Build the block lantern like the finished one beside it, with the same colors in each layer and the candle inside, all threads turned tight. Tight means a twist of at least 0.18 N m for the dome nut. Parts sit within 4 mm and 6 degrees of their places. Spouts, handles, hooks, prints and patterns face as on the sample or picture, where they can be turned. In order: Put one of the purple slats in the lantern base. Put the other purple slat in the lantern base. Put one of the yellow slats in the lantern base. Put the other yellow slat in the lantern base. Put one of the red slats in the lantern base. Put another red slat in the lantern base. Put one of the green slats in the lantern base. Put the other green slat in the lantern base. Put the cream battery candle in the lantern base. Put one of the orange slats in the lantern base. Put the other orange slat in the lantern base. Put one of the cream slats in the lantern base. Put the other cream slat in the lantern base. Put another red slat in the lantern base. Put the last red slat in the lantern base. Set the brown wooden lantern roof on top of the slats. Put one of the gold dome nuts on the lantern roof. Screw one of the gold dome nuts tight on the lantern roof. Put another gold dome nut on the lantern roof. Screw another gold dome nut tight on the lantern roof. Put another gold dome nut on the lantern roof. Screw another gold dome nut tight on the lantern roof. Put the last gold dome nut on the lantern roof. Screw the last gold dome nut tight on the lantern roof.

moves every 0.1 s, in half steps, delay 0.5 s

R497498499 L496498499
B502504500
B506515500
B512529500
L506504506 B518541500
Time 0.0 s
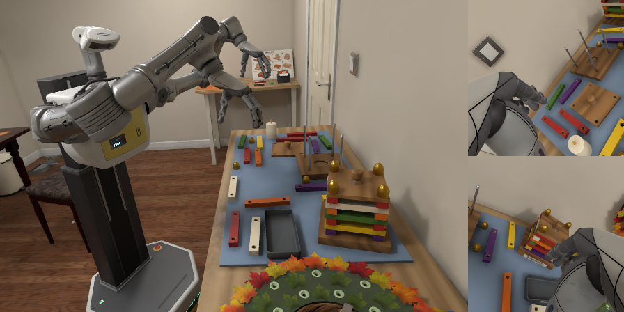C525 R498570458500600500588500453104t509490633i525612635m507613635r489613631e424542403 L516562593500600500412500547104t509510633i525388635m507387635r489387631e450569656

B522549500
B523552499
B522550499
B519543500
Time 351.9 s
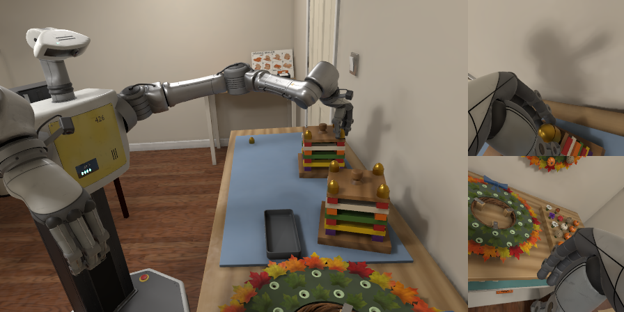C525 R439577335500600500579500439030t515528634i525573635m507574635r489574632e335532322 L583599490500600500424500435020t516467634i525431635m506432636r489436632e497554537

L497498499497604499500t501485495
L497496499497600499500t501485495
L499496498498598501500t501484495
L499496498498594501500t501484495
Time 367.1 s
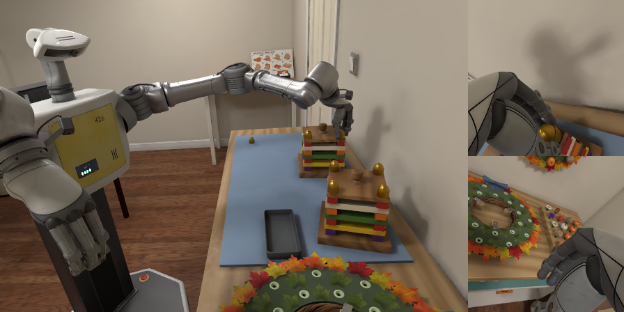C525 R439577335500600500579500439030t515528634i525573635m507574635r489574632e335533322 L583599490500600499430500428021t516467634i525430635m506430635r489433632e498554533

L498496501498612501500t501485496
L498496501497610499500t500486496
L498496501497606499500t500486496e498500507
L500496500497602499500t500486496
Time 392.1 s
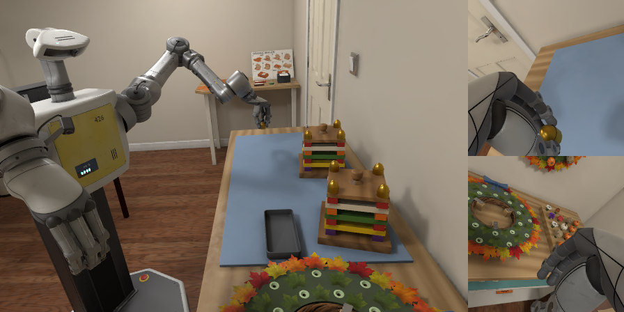C525 R439576335500600500579500439030t515528634i525573635m507574635r489574632e336533322 L525609562500600500426500432018t516467634i526434636m506433635r489439632e438533599

L566458423502470499500t501484495
L566458423502472499500t501484495
L561464427499476498500t501484495
L555468433499480498500t501484495e563494409
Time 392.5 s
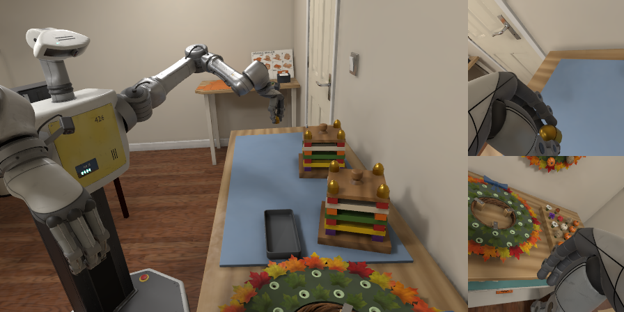C525 R439576335500600499579500439030t515528634i525573635m507574635r489574632e336533322 L537601548500600499442499419018t516467634i526434636m506433635r489439632e455539592

L545472448501486497500t501484495e548480416
L531478463501492497500t501484495e531478438
L516488479t501484495e515486465
Lt501484495
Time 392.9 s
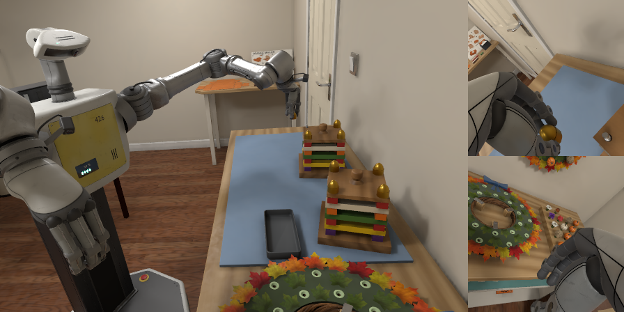C525 R439577335500600500579500439030t515528634i525573635m507574635r489574632e336533322 L553591530499600499463499407018t516467634i526434636m506433635r489439632e480544570

Lt501484495
Lt501484495
L498498501t501484495
L498504501t501484495
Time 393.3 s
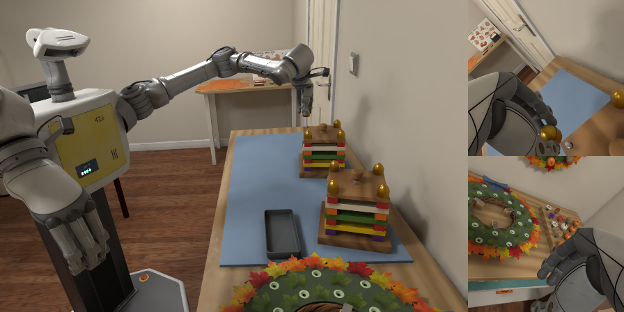C525 R439577335500600500579500439030t515528634i525573635m507574635r489574632e335533322 L561587521500600500470500405018t516467634i526434636m506433635r489439632e487540557

L496516501t501484495e504500494
L496526501t501484495e502496495
L496528501t501484495e502498495
L496526501t500487496i498510497e504504494
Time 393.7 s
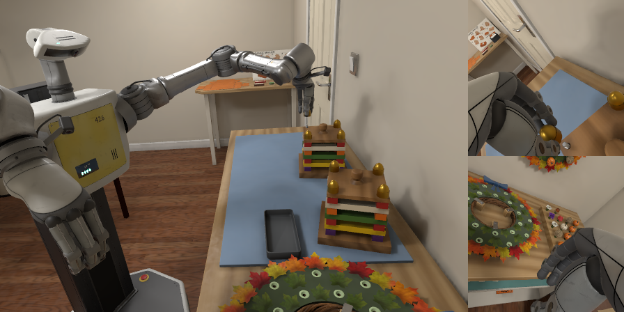C525 R438576335500600500579500439030t515528634i525573635m507574635r489574632e335533322 L561587521500600500470500405018t516467634i526434636m506433635r489439632e487540557

L498520501t500487496
L498514501t500489497i498509497m500504498
L498510501t500489497
L496510501t500489497m500504499
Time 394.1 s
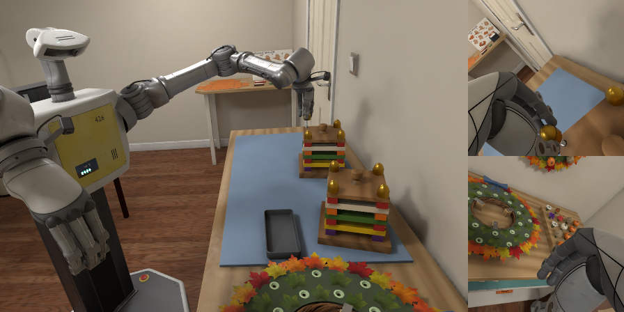C525 R439576335500600500579500439030t515528634i525573635m507574635r489574632e336532322 L561591521500600500469500405018t516467634i526434636m506433635r489439632e487540557

L496510501t500488497
L498508501t500488497
L498504501t500489497
Lt500487496
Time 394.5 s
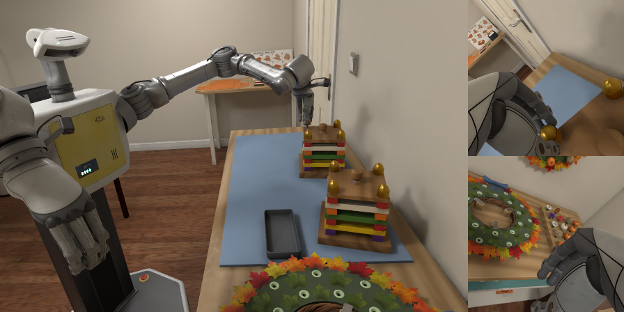C525 R439576335500600500579500439030t515528634i525573635m507574635r489574632e336533322 L561596521500600500470500405018t516467634i525434636m506433635r489439632e487540558

Lt500485496i498510497m500504498
Lt501483495i498511496m500505498
L498500501500512500500t500483495
L498500501500532500500t500484495
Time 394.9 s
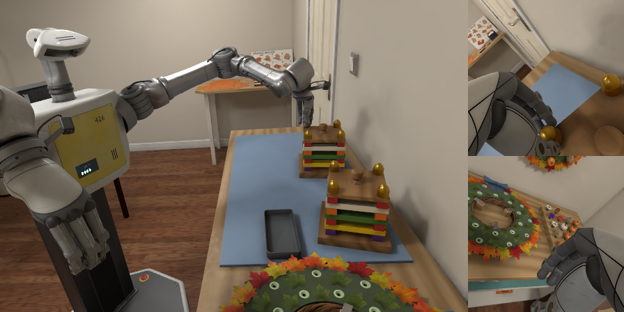C525 R438576335500600500579500439030t515528634i525573635m507574635r489574632e336533322 L561598521500600500470500405018t516468634i525434636m506433635r489439632e487541558

L498500501500558500500t500484495
L498500501500584500500t500484495
L498500501498600501500t500484495
L498500501498604501500t500484495e444492569
L498500501500606500500t500484495
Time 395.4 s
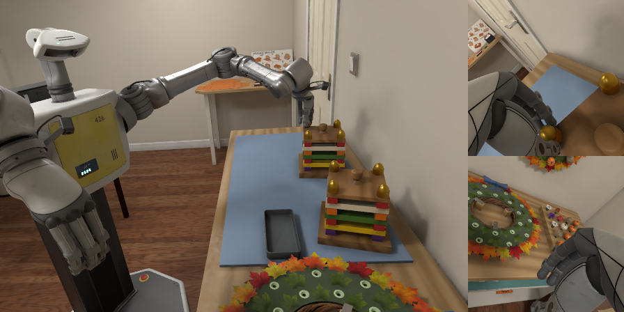C525 R439577335500600500579500439030t515528634i525573635m507574635r489574632e336533322 L561598521500600500459500409018t516467634i525434635m506433635r489439632e486541560

L498500501498606501500t500483495
L498500501497604499500t500483495
L498500501497600499500t500484495
L498500501497596499500t500484495i499510497
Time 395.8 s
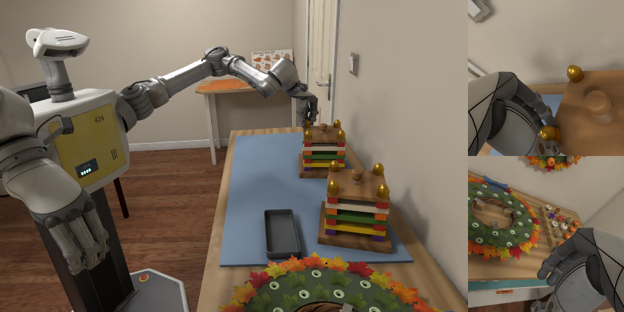C525 R438576335500600500579500439030t515528634i525573635m507574635r489574632e336533322 L561598521500600500416500446018t516467634i525434635m506433635r489439632e479541571

L498500501498590501500t500484495
L498500501498588501500t500484495
L500500500500592500500t500484495i498511497e536506466
L498500501498594501500t500484495
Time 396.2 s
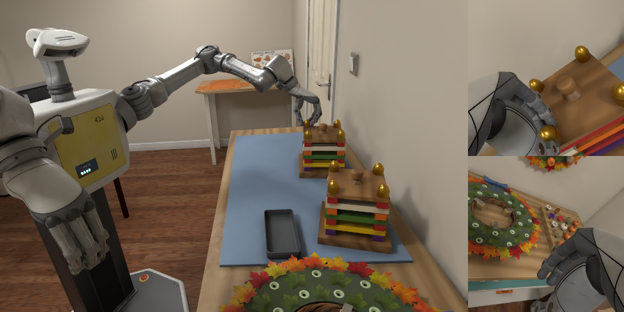C525 R438576335500600500579500439030t515528634i525573635m507574635r489574632e336533322 L561598521500600501402499521018t516467634i525434635m506433635r489439632e468540582

L499498498498598501500t500484496
L499500498498602501500t500484496
L497500499501596502500t500484495
L497500499501582502500t500485496i498509497
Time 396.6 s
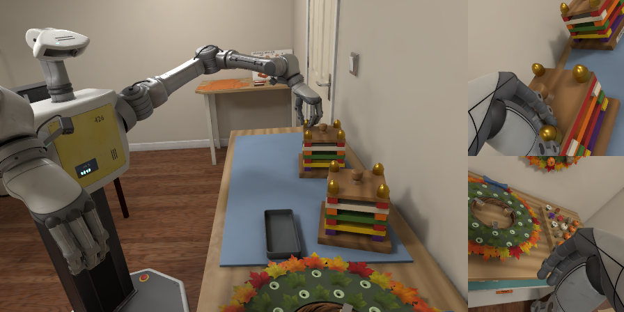C525 R438576335500600500579500439030t515528634i525573635m507574635r489574632e336533322 L561598521500600501437499577018t516467634i526434635m506433635r489439632e468540582

L497500499501556502500t500493498i499504498m500502499
L497500499501532502500t500501500i500501500m500500499e527504446
Li500499500m500499500r500499500
Lt500501500
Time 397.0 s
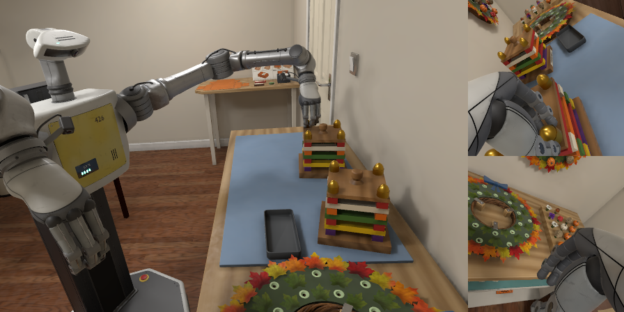C525 R439576335500600499579500439030t515528634i525573635m507574635r489574632e336533322 L561598521501600500512500599018t516467634i526434636m506433635r489439632e483547566

L496500499500502500500i500499500m500499501r500498500
Lt500501500i500498500m500498500r500497500
Lt499505500i500494500m500494500r500493500
Lt499508500i499491500m500492500r500491500
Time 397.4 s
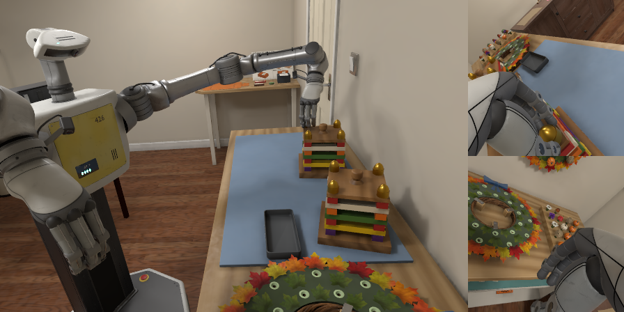C525 R439576335500600500579500439030t515528634i525573635m507574635r489574632e336533322 L561598521500600499539500592020t515469634i526433636m506433634r489439632e489548557

Lt499506500r500488500
Lt500501500
Lm501499500
L498498501500492500500i500500499
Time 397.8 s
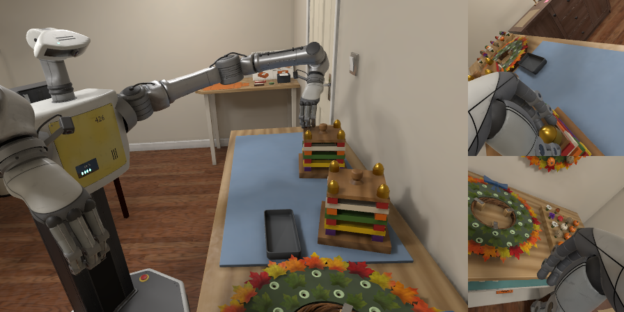C525 R439576335500600500579500439030t515528634i525573635m507574635r489574632e336533322 L561598521500600499540500592024t515471634i526431636m506431635r489436632e489548556

L498498501500478500500
L496498501500454500500
L496496501500422500500
L496496501499402498500
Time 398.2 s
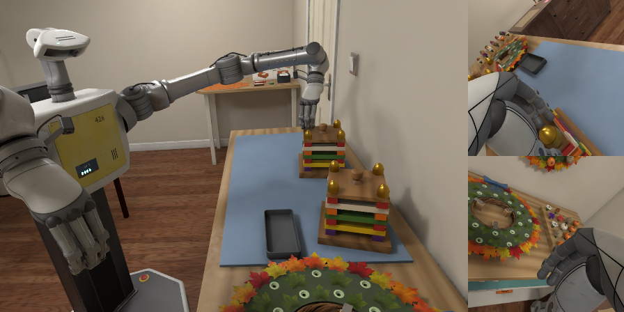C525 R439576335500600500579500439030t515528634i525573635m507574635r489574632e336533322 L561598521500600500540500592037t514476634i525423636m506424635r489423632e489548556

L496496501499396498500e431466578
L496496501499398498500
L497498499499404498500
L499498496499410496500
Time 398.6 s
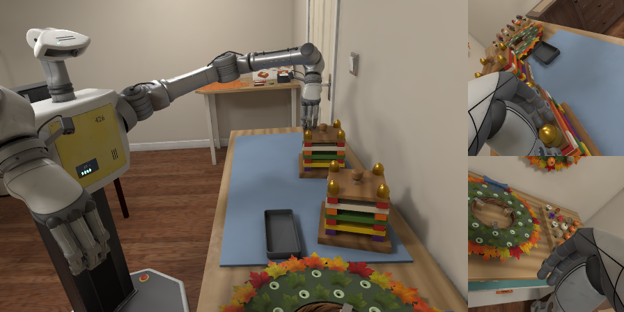C525 R439577335500600500579500439030t515528634i525573635m507574635r489574632e336533322 L561599521499600501516500599037t514476634i525423635m507423635r489423632e486547562

L499496496499410496500
L497496497499410496500
L497498499499406496500
L497498499499400498500e525502476
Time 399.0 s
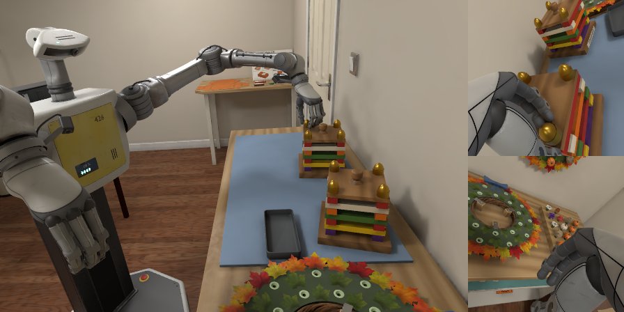C525 R438576335500600500579500439030t515528634i525573635m507574635r489574632e336532322 L561599521498600501437498578037t514476634i525423635m507423635r489423632e469540581

L499498498499396498500
L500496500501396497500t500498500m500501500r500502500
L500496500502396499500t501495500i500503500m500504500r500505500e560502431
L500496500503398501500t501492500i500507500m500508500r500508500
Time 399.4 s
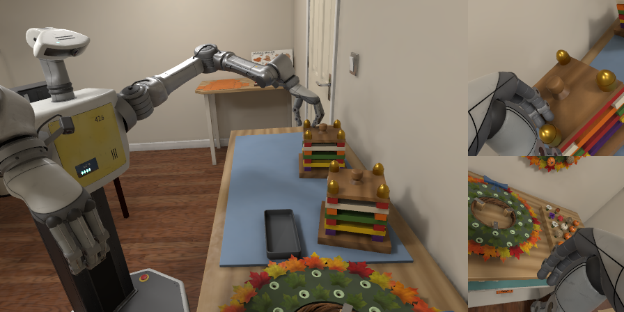C525 R438576335500600500579500439030t515528634i525573635m507574635r489574632e336532322 L561598521499600500402499521037t514476634i525423635m507423635r489423632e467539583

L497496499504414501500t502490500i500510500m500510500r500506500
L496496499504436501500t500501500i500509500m500505500r500506500
L498496501502464499500i500504500m500504500r500504500
L498498501502490499500t501495499i499499500m500502499r500504500
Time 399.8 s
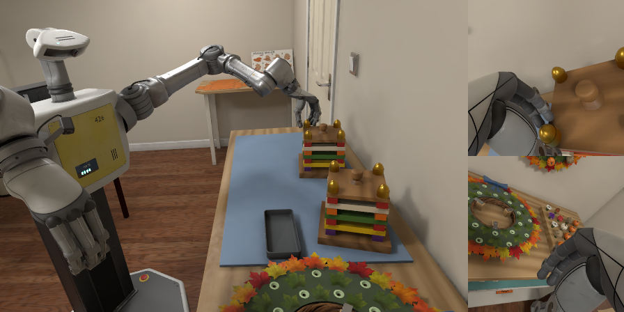C525 R439576335500600500579500439030t515528634i525573635m507574635r489574632e336533322 L561599521500600498411499455035t514474634i525423635m507424635r489424632e473540577

L496498501502518499500t501488498i499503499m499503499r500504500
L496498501501546502500t501485496i499505498m499504498e480494528
L498498501500574500500t501486496i499507498m500505498
L499498503500598500500t501486496i499507498m500506498
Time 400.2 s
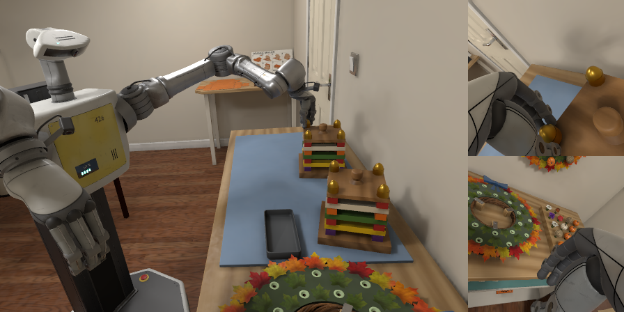C525 R439577335500600500579500439030t515528634i525573635m507574635r489574632e336533322 L561598521500600499449500414022t515470635i525433635m507431636r489433632e483540564

L499498503500610500500t501485496i499508498
L499498503498612501500t501484495m500507497
L498498501497610499500t501483495
L498498501497606499500t501483495
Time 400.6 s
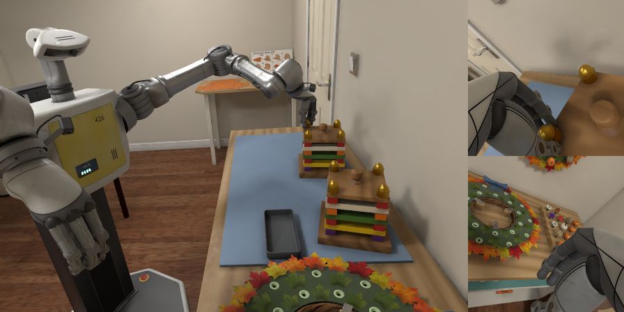C525 R438577335500600500579500439030t515528634i525573635m507574635r489574632e335532322 L561599521500600500426500433019t516467634i525433635m506432636r489437632e480540569

L499498503497600499500t500483495e484490510
L499498503497594499500t500484495
L499496503499590498500t500484495m500506498
L501496502500592500500t500484495
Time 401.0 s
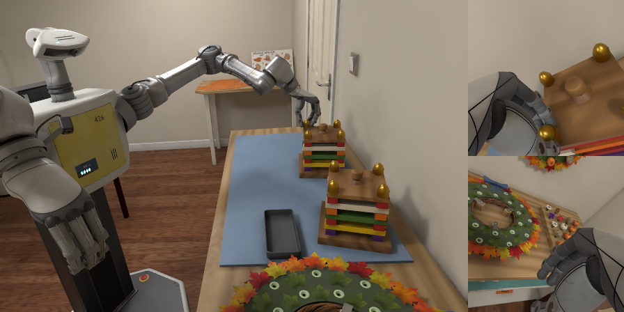C525 R438576335500600500579500439030t515528634i525573635m507574635r489574632e336532322 L561599521499600501400499497019t516467634i525434635m506432635r489437632e471540580

L500498500498594501500t500484495e551530458
L500496500498600501500t500484495i499508497
L500496500498606501500t500484495
L499496498498600501500t500484495m500507497
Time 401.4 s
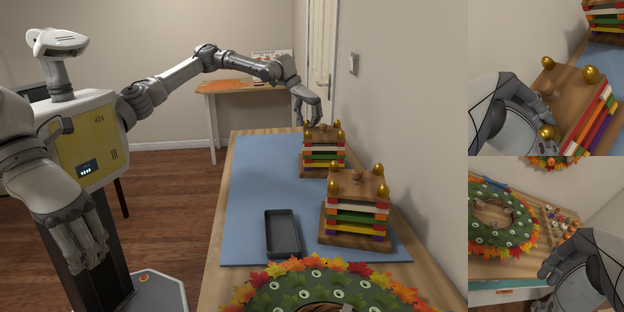C525 R438577335500600500579500439030t515528634i525573635m507574635r489574632e336533322 L561599521500600501429499570019t516467634i525434635m506432635r489437632e468539582

L497496499500584500500t500487496i499507498m500506498
L497496497500558500500t500494499i499503499m500503499
L497496497501532502500t500501500i500499500m499500500
Lm500499500r500499500
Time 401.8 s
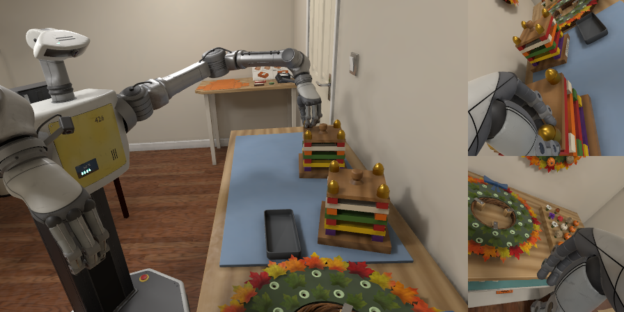C525 R438576335500600500579500439030t515528634i525573635m507574635r489574632e336533322 L561599521500600501485499599019t516467634i525433635m507432636r489437632e476543575

Li500499500r500498500
L497498499500502500500t500500499i500499500m500498500r500498500
Lt500501500i500497500m500497500r500497500
Lt499505500i500494500m500494500r500493500
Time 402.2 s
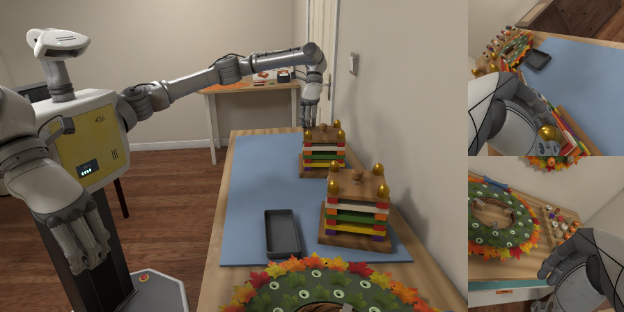C525 R439576335500600500579500439030t515528634i525573635m507574635r489574632e336533322 L561599521500600499538501592020t515468634i525433635m506432636r489437632e489550558

Lt499506500i500493500m500494500r500490500
Lt499505500r500490500
Lt500502500
L496496501500490500500e495490504
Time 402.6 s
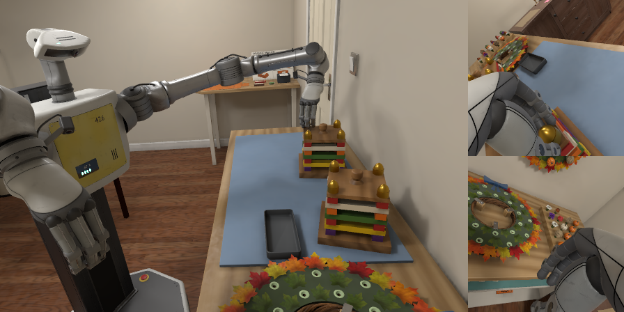C525 R438576335500600500579500439030t515528634i525573635m507574635r489574632e336533322 L561599521500600499540501592024t515470634i525431635m506430636r489435632e490550556

L496498501502474499500t500499500e484490527
L496498501502446499500
L498498501499418498500
L496496501497402499500e431470587
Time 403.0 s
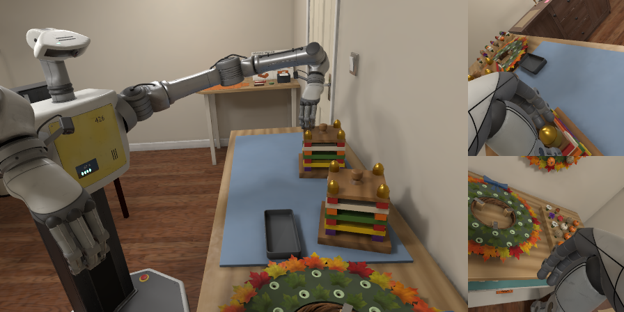C525 R439576335500600500579500439030t515528634i525573635m507574635r489574632e336533322 L561599521500600500540501592037t514476634i525424635m507423636r489423632e490550556

L496498501497396499500
L496498501499398498500
L497498499499404498500
L497498497499408496500
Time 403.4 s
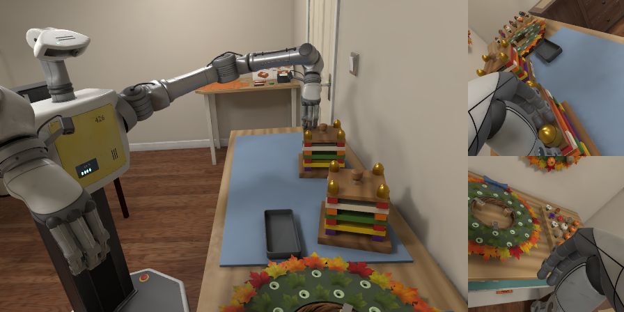C525 R439577335500600500579500439030t515528634i525573635m507574635r489574632e335532322 L561599521500600501512499599036t514475634i525424635m506423636r489423632e485548563

L499496496499410496500
L497496497499410496500
L497498497499404498500e514500486
L497500499499398498500
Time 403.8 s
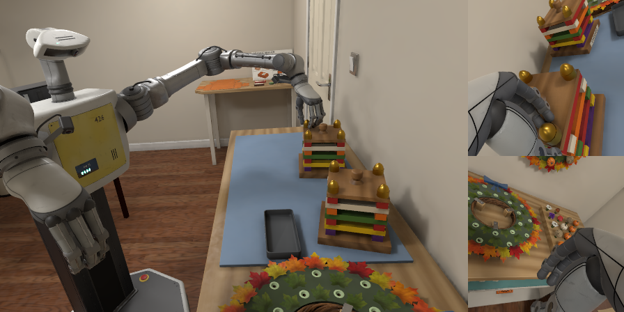C525 R438576335500600500579500439030t515528634i525573635m507574635r489574632e336533322 L561599522498600501434498575036t514475634i525424635m506423636r489423632e469541582

L499496498501396497500
L500498500502396499500t500498500i500501500m500503499r500503500
L500498500502396499500t501495500i500504500m500507499r500506500e563504428
L498496501502400499500t501492500i500508500m500509500r500509500
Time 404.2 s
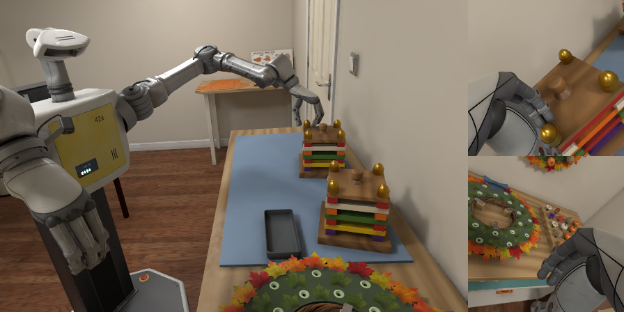C525 R439576335500600500579500439030t515528634i525573635m507574635r489574632e336533322 L561599521499600500403499526036t514475634i525424635m506423636r489423632e466540584

L498496501504420501500t501491500i500510500m500504500r500506500
L497498499503444501500t500499500i500504500m500505500r500506500
L498498501503470501500t500502500i500503500
L498498501503494501500t501492498i499502499m500502499r500504500
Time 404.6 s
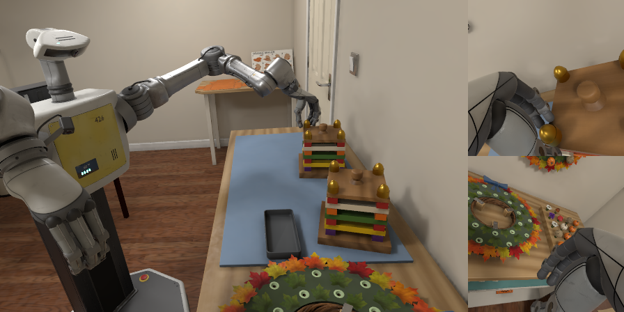C525 R439576335500600500579500439030t515528634i525573635m507574635r489574632e336533322 L561599521500600498418499443031t515473634i525425635m506426635r489426632e477541573

L496498501502524499500t502485496i499505498
L496498501500550500500t501485496m500501499
L499498503500580500500t501487496i499506498m500503499e458492555
L499498503500602500500t501486496i499507498m500504499
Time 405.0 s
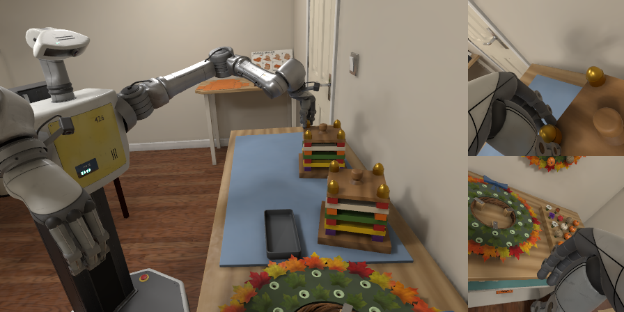C525 R439577335500600500579500439030t515528634i525573635m507574635r489574632e336532322 L561599521500600499449499414022t515470635i525432635m506432635r489433632e483542564

L498498501498610501500t501484496i499508498
L498498501498612501500t501484495m500505498
L498498501497608499500t501484495
L498498501497604499500t501485495i499509497
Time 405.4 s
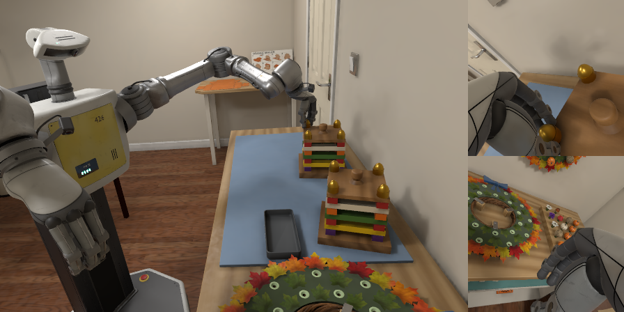C525 R438577335500600500579500439030t515528634i525573635m507574635r489574632e335532322 L561599521500600500430500429020t516468634i525432635m506432635r489436632e482542567

L498496501497598499500t501485495
L500498500497592499500t501485495e507494491
L498498501498590501500t501485496
L498496501500590500500t501484496
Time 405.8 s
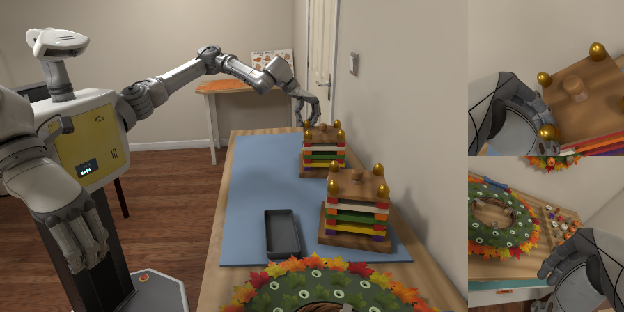C525 R438576335500600500579500439030t515528634i525573635m507574635r489574632e336533322 L561599521499600501401499511019t516467634i525432635m506432635r489436632e468540582

L497496499500594500500t501485496e553532457
L497496499498602501500t501485496
L497496499499606503500t501484495
L497496497501596502500t501485495
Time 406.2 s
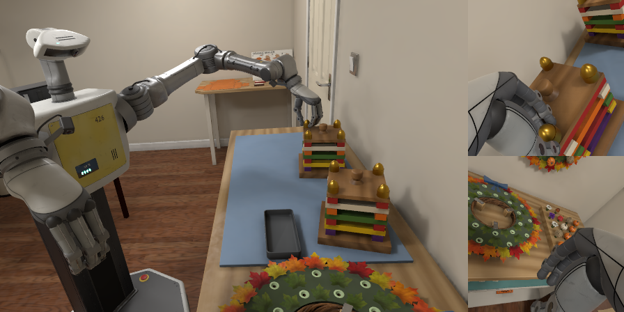C525 R439576335500600500579500439030t515528634i525573635m507574635r489574632e336533322 L561599521500600501426499567019t516467634i525433635m507433635r489436632e467540583

L495496498501580502500t500489497i499507498m500503499
L495496498501552502500t500496499i500502499m500501499
L495496498501526502500t500500501i500499500m500499500
L494496500503510501500t500501500r500499500
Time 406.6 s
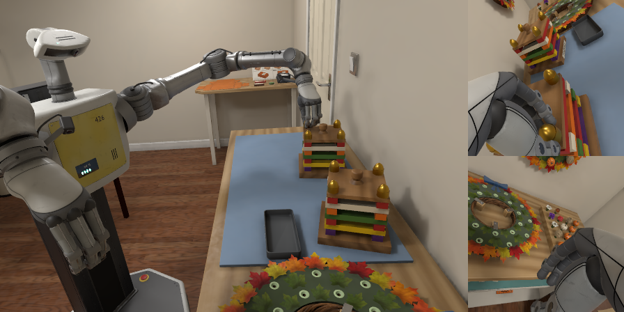C525 R439576335500600499579500439030t515528634i525573635m507574635r489574632e336533322 L561599521501600500499500600019t516467634i525432635m507433635r489436632e481547570

Li500499500m500498500r500498500
Lt500500499i500498500r500498500
Lt500501499i500496500m500497500r500496500
L497498499500500500500t499505499i500493500m500493500r500492500
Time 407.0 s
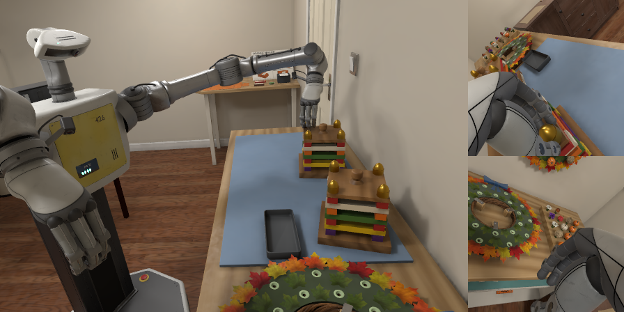C525 R439577335500600500579500439030t515528634i525573635m507574635r489574632e336533322 L561599521500600499537501593020t515468634i526432635m507432635r489436632e488550559

Lt499506500r500490500
Lt499504500r500492500
L496498501500490500500t500501501i499499501e495490504
L496498501500476500500m500499501e485488523
